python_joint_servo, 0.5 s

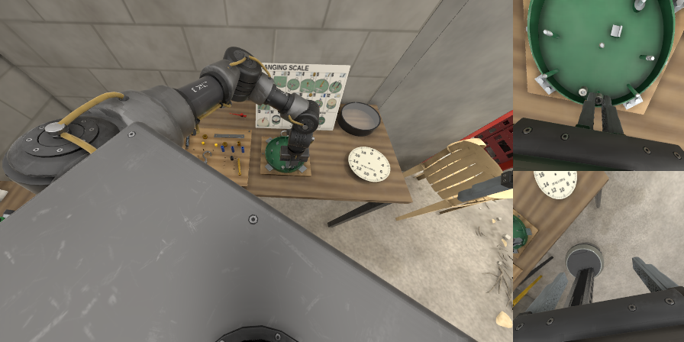R joints -32 146 36 127 -52 28 170, 422 -301 408, 0 0 -100, 0 -100 0, 110. L joints 76 13 -112 84 -64 -11 12, 498 122 43, 1 0 -100, 52 -86 0, 13. Torso joints 897. Base. Head 34 63. Camera 102 35 725, 37 26 -89, 56 -83 0
right.servo_j([-0.558, 2.540, 0.633, 2.224, -0.916, 0.488, 2.968])
right.gripper.move(0.110)
left.servo_j([1.328, 0.233, -1.947, 1.464, -1.117, -0.196, 0.202])
left.gripper.move(0.013)
torso.move(0.897)
base.move(0.000, 0.000, 0.000)
head.move(0.599, 1.101)

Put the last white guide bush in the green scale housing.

left.servo_j([1.302, 0.224, -1.957, 1.426, -1.093, -0.203, 0.175])
left.gripper.move(0.000)
head.move(0.598, 1.100)
